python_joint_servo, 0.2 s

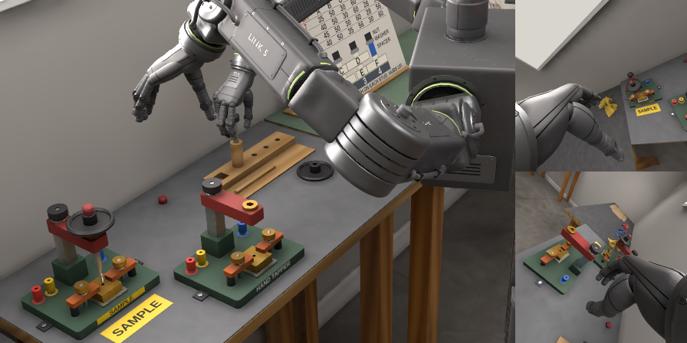R joints 109 51 -117 108 111 -39 -22, 496 -125 218, 0 1 -100, 38 93 1, 38, tips 13 14 104, 20 65 106, 5 64 105, -8 34 56, -18 33 50. L joints 165 68 -130 113 101 -81 40, 441 310 472, 0 0 -100, -100 0 0, 81, tips 13 10 103, 18 -89 104, 3 -90 105, -11 -90 102, -24 -88 86. Torso joints 800. Base. Camera 3 1350 1010, 26 -83 -50, -96 -26 -7
right.servo_j([1.895, 0.888, -2.037, 1.887, 1.945, -0.685, -0.390])
right.gripper.move(0.038)
right.move_thumb(0.013, 0.014, 0.104)
right.move_index(0.020, 0.065, 0.106)
right.move_middle(0.005, 0.064, 0.105)
right.move_ring(-0.008, 0.034, 0.056)
right.move_little(-0.018, 0.033, 0.050)
left.servo_j([2.875, 1.181, -2.266, 1.975, 1.759, -1.409, 0.698])
left.gripper.move(0.081)
left.move_thumb(0.013, 0.010, 0.103)
left.move_index(0.018, -0.089, 0.104)
left.move_middle(0.003, -0.090, 0.105)
left.move_ring(-0.011, -0.090, 0.102)
left.move_little(-0.024, -0.088, 0.086)
torso.move(0.800)
base.move(0.000, 0.000, 0.000)

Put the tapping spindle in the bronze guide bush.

right.servo_j([1.849, 0.993, -1.976, 1.724, 2.096, -0.833, -0.687])
right.move_middle(0.005, 0.065, 0.105)
right.move_ring(-0.009, 0.034, 0.055)
right.move_little(-0.017, 0.033, 0.050)
left.servo_j([2.875, 1.179, -2.266, 1.973, 1.760, -1.410, 0.697])
